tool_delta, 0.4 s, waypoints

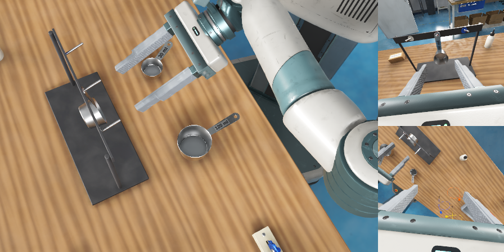R -218 424 547, 0 100 0, -88 0 48, 128. L -69 654 355, -78 47 -41, -46 0 89, 76. Camera 1639, 5 92 39, 100 -5 0

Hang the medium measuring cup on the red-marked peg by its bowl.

R500500500500500500500 L500500498500500500500
